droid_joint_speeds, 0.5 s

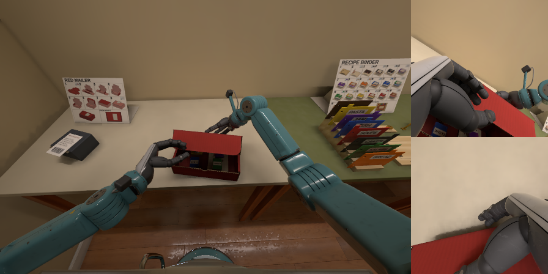R joints 51 9 -31 73 46 -84 92, 578 -30 105, -13 85 -52, 53 -39 -76, 91, tips 15 -4 124, 21 102 126, 4 102 126. L joints 9 48 -43 140 -22 -34 142, 400 67 215, 33 -93 -15, -94 -34 0, 20, tips 15 -29 124, 21 -64 125, 4 -65 126. Torso joints 331. Base. Head 0 48. Camera 139 0 565, 67 0 -74, 0 -100 0

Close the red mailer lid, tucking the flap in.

[-0.02, 0.01, 0.00, 0.03, -0.01, 0.01, 0.01, 0.06, 0.000, 0.000, 0.000, 0.000, 0.000, 0.000, 0.000, 0.000, 0.000, 0.35, -0.33, -0.30, -0.31, 0.17, 0.14, -0.25, 0.78, 0.000, 0.000, 0.000, 0.000, 0.000, 0.000, 0.000, 0.000, 0.000, 0.000, 0.000, 0.000, 0.000, 0.00, 0.00]
